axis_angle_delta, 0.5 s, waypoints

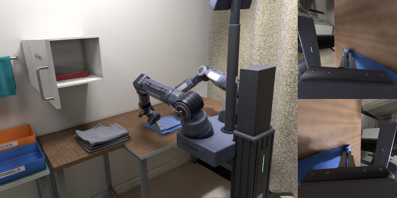R 431 -134 31, -77 -4 -64, -64 -2 77, 4. L 419 123 32, -77 -4 -64, 64 2 -77, 4. Base. Camera -726 942 665, 81 -52 -28, -55 -83 -6

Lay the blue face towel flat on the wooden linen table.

right position: -1.3 0.0 -0.4; rotation: 0.00 -0.99 0.14 2.5; gripper: 1.6
left position: -1.2 -0.1 -0.5; rotation: 0.08 -1.00 0.02 2.0; gripper: 1.6
base: 0.0 0.1 0.0
